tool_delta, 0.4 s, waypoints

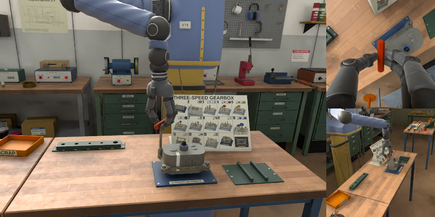R 0 356 912, 5 100 -1, 85 -5 -53, 12, tips 0 -17 177, 15 16 178, -15 18 177. Base. Camera 552, 1 31 95, 100 -2 0

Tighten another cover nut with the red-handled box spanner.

R500499499500499530488t500525488i500483493m500477490 B500500500
